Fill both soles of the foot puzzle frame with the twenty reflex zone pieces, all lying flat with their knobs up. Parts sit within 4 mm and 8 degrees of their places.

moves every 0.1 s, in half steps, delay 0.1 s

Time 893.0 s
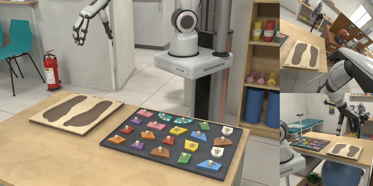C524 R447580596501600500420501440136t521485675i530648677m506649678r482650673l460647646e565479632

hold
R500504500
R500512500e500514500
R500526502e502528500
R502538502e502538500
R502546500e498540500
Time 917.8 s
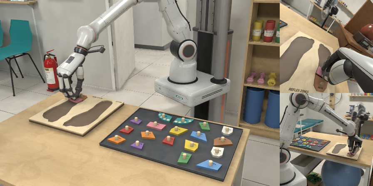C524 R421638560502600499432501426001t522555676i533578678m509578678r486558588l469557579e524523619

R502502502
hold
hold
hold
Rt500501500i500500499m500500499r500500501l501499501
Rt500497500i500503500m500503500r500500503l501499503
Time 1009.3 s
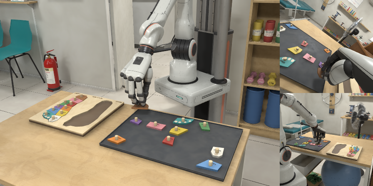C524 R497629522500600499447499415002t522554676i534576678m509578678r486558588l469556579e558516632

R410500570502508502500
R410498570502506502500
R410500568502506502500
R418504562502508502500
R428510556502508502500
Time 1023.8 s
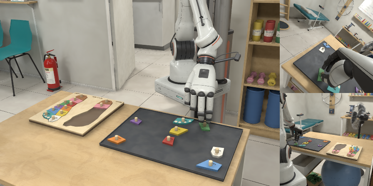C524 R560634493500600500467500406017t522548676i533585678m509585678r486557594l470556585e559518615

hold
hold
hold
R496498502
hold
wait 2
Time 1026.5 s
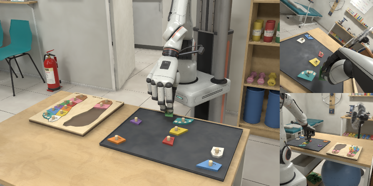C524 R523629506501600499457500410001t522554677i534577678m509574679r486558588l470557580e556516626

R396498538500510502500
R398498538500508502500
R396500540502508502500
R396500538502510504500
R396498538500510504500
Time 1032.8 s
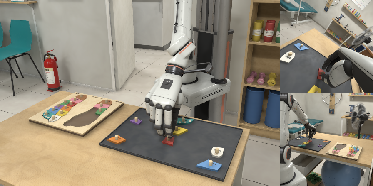C524 R523635470499600500448500414016t521548676i533585678m509585678r486557594l470555584e551525593

hold
hold
hold
R498498502
hold
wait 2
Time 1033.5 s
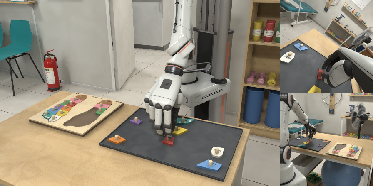C524 R523634470500600500448500414016t521548676i533585678m509585678r486557594l470555584e551525593

R500510504
R500522504t500501500i500499500m500498500
R500526502t500503500i500497500m500496500
R500518502m500496500
Rt500503500i500496500m500495500
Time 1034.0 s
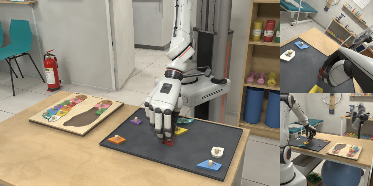C524 R523639470500600500448500414012t521549676i533583678m509582678r486557594l470555584e551525592

Rt500503500i500496500m500495500
Ri500496500m500495500
Rt500503500i500496500m500495500
R500488502t500500501i500496500
R498474504t500501500i500500499m500500499
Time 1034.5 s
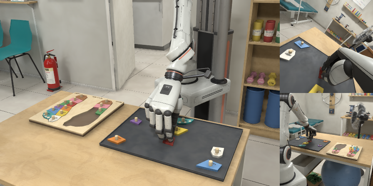C524 R523639471500600500448500414003t522552676i534578678m509575678r486557594l470555584e551526591

R488460510t500503499i500500499m500500499r500501497l500501498
R474454522t500505499i500499500m500498500l500501497
R454462540r500500496l500501497
R438474554500502500500r499501497l501500497
R424486562i499497499r499501497
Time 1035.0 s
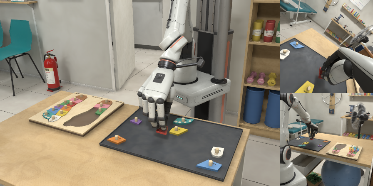C524 R516630477500600500448500414002t522553677i534578678m509575678r486557590l470556581e550523598

R418494566
R416498570
R418498570
R418498570
R416498570502502502500
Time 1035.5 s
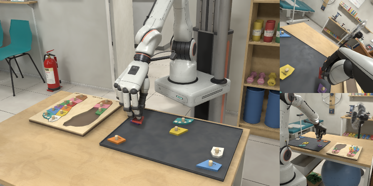C524 R493629495500600499448499415002t522553677i534577678m509574678r486558588l470556579e547519609

R416498568
R418498568
R416500570
R416498570500502500500
R416498570
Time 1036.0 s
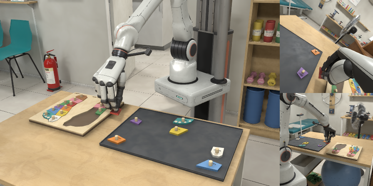C524 R471629513500600499447500415002t522553677i534577678m509574678r486558588l470556579e544519614

R418498570502502502500
R426504564
R434510556
R448518544
R462522532
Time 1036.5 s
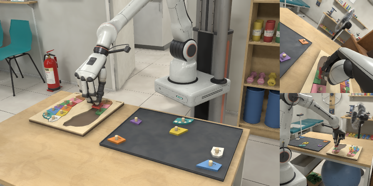C524 R451631530500600499446500416002t522553677i534577678m509574678r486558588l470556579e538519616

R480526520
R492522510
R500512504
hold
hold
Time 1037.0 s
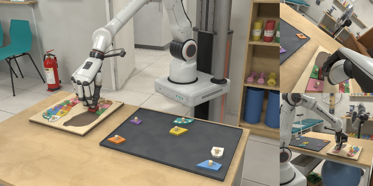C524 R446636533500600500446500416002t522553677i534577678m509574678r486558588l470556579e534521615

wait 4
R502498500
hold
hold
hold
R500500500502508502500
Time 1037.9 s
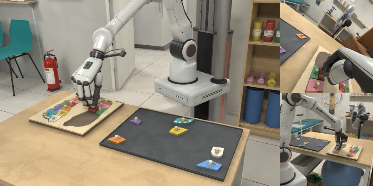C524 R447636533500600500446500416002t522553677i534577678m509574678r486558588l470556579e534521615

R498500500502512504500
R500506498502508502500
R500512502t501503499i500499499
R502512506500502500500t500501500i500499500m500499500
R504506510t500499500i500501500m500501500
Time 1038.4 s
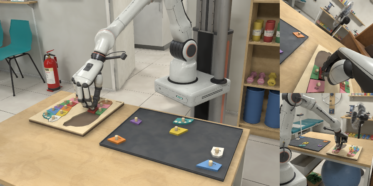C524 R446638533499600502441501419002t522553677i534578678m509574678r486558588l470556579e534521614

R504500508t500498500m500502500
Rt500498500i500502500m500503500
Rt500497500i500503500m500503500
Rt500496500i500505500m500506500r500500501l500500501
Rt500498500m500507500r500500503l500500502
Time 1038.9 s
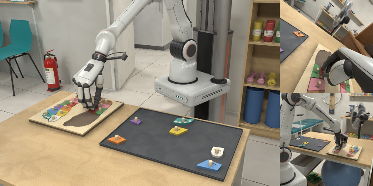C524 R447639534498600501441500420008t522550677i534581678m509578678r486558588l470556579e534521615

R500498502t500500499i500502500l500500502
R500488502t500501500r500500503l500500502
R502476500t500499500i500501500m500502500r500500503l500500502
R508464488m500501499l501500502
R516460472500498500500r500499502
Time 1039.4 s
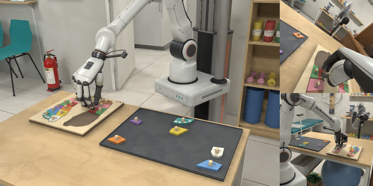C524 R447635533499600501440500420015t521548677i534584678m509585678r486558592l469556583e535520615

R530466448500496500500l501499501
R540478426500494500500
R546490412500492500500
R548496406498492498500
R552498406498492498500
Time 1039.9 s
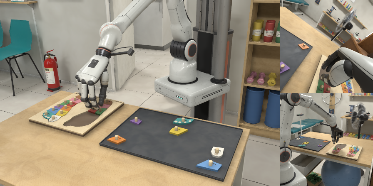C524 R456629515498600502445500417016t521548677i534585678m509585678r486557594l470555584e537520612

R552498406496494500500
R552498404496494500500
R550498406498492498500
R546500412498492498500
R542502422496494500500
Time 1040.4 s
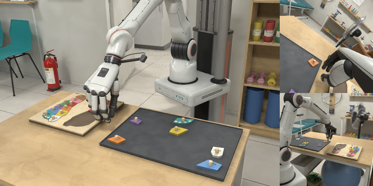C524 R469629489500600502450501413016t521548677i534585678m509585678r486557594l470555584e535525600

R534508436496494500500
R526514452
R516518472
R510518488
R502510498
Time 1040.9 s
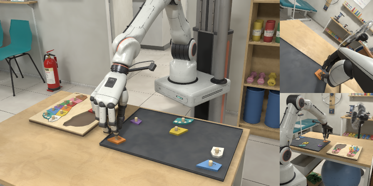C524 R477633474499600501453501412016t521548677i534585678m509585678r486557594l470555584e534530590

hold
hold
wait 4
R500498504
hold
hold
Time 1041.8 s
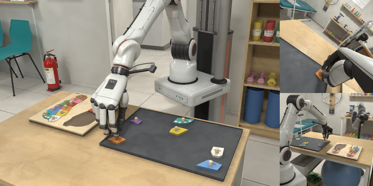C524 R477635474499600500453500412016t521548677i534585678m509585678r486557594l470555584e534530589

hold
R500510502
R500520502t500503500i500497500m500498500
R500524502t500506500i500495500m500496500
R500514502i500494500m500496500
R500506502t500505500i500494500m500495500
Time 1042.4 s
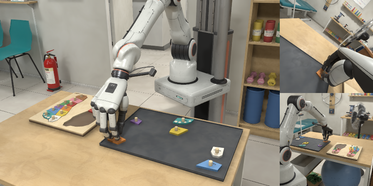C524 R477638474500600500453500412011t522550677i534582678m509583678r486557594l470555584e533531588

R500500502t500505500i500494500m500495500
Rt500505500i500495500m500495500
R500496502t500502499i499498499m499500500
R500488502t500503498m499500499r500501497l500501498
R498476506r500500496l500501497
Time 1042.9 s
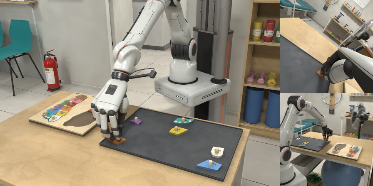C524 R477639474500600500453500412001t522554677i534576679m509578678r486557594l470555584e533531588

R492460514498498500500t500505499i499497499m500497499r500500496l501501497
R484454528498496500500r500501496l501500497
R468462548500494500500
R454474566502492500500
R444486580502492498500
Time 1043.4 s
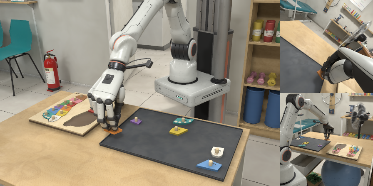C524 R473631480499600499456499410001t521555677i534576678m509578678r486558588l470556580e534528594

R440494586500494498500
R440498588500494498500
R440498588500492500500
R440498588502492500500
R440500586502494500500
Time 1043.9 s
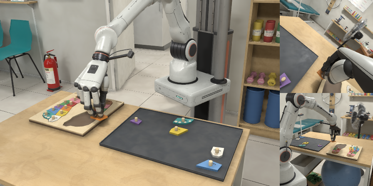C524 R457629502500600499462499407001t521555677i534576678m509578678r486558588l470556579e531524604

R444502580502494500500
R454508570502492500500
R464518556502494500500
R474524540502496500500
R484526524
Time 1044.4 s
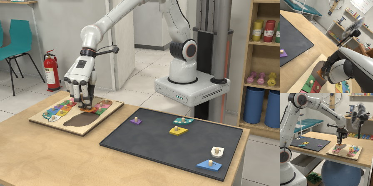C524 R443631522500600499468499405001t521555677i534576678m509578678r486558588l470556579e526525609

R494522512
R500510504
hold
hold
hold
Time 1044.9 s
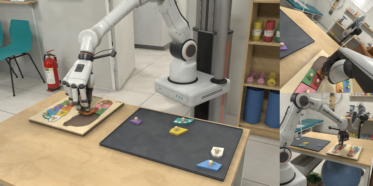C524 R441636525500600500469500405001t521555677i534576678m509578678r486558588l470556579e524526609

hold
hold
R502500500
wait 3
R500498502500496500500
R502500502500492502500
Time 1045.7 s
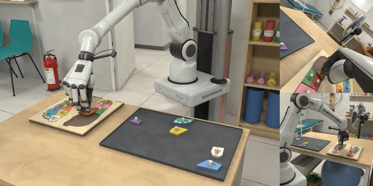C524 R441636525500600500469500405001t521555677i534576678m509578678r486558588l470556579e524526609

R502508502
R502512502498498500500t500503499i500498500m500498499
R500510504t500501500i500499500m500499500
R500504506500502500500t500499500i500501500m500501500
R502500506t500499500m500502500
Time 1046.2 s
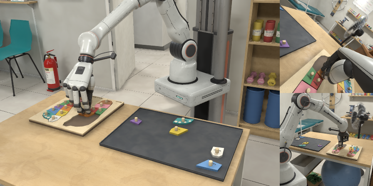C524 R441638525499600499472499404002t521554677i534576679m509578678r486558588l470556579e522526609

Rt500498500i500503500m500502500
Rt500497500i500503500m500503500
Rt500495500i500507500m500505500r500500501l500500501
Rt500497500i500505500m500504500r500500503l500500502
Rm500501500l500500502
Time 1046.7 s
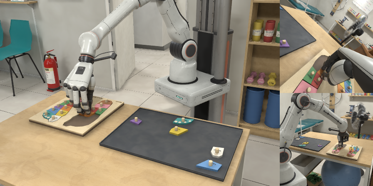C524 R441639526499600500472499404012t521550677i534582678m509584678r486558588l470556580e523526609

R500490502r500500503l500500502
R502478500r500500503l500500502
R514464496500504500500t500498500i500501500m500501500l500500502
R532458490500508500500r500499502
R558464482500516500500l501499501
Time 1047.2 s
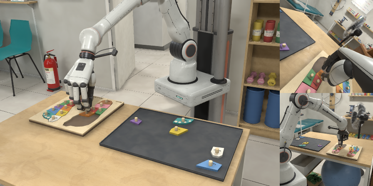C524 R443633525499600500470499405015t521548677i534584678m509584678r486558593l469556583e525525610

R580478474500522500500
R594490468500522500500
R594496468500520500500
R588498470500520500500
R578498474500518498500
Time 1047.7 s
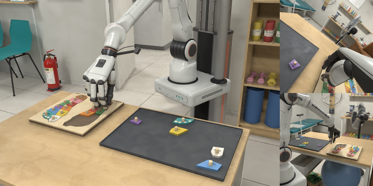C524 R465630517499600500452499412016t521547677i534585678m509585678r486557594l470555584e540519615

R574498476500516498500
R570498478500516498500
R564500478500516498500
R560502480500518498500
R558508482500516498500
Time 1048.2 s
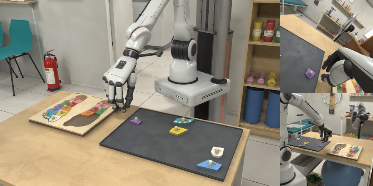C524 R484630510499600500438499421016t521547677i534585678m509585678r486557594l470555584e548517618

R554512484500514498500
R538518486
R520520494500502500500
R508514500
R504506502
